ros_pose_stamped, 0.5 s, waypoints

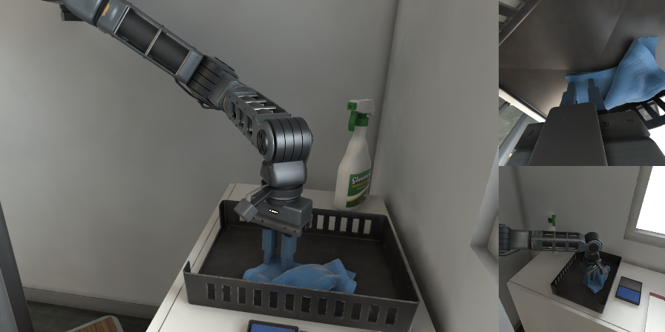R 521 -530 27, 0 -1 -100, 37 -93 1, 24. Camera 167 -933 410, 54 76 -36, 82 -57 2
pose: {position: {x: 0.5214, y: -0.5297, z: 0.0266}, orientation: {x: 0.982, y: 0.190, z: -0.001, w: 0.004}}
gripper: {position: 0.0244}

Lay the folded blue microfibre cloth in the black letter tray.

pose: {position: {x: 0.5133, y: -0.5169, z: 0.0232}, orientation: {x: 0.961, y: 0.275, z: -0.001, w: 0.003}}
